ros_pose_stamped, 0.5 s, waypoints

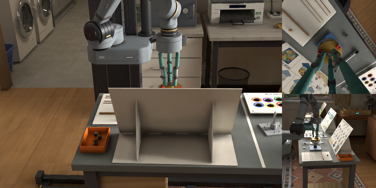R 394 296 938, 0 1 -100, -100 -1 0, 32. Base. Camera 1819 334 1593, -89 -10 -45, -9 100 -4
pose: {position: {x: 0.3940, y: 0.2958, z: 0.9376}, orientation: {x: -0.712, y: 0.703, z: 0.002, w: 0.004}}
gripper: {position: 0.0318}
base: {forward: 0.0000, left: 0.0000, turn_left: 0.000}

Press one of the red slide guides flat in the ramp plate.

pose: {position: {x: 0.3986, y: 0.2889, z: 0.9379}, orientation: {x: -0.711, y: 0.703, z: 0.002, w: 0.003}}
gripper: {position: 0.0311}
base: {forward: 0.0000, left: -0.0002, turn_left: 0.000}
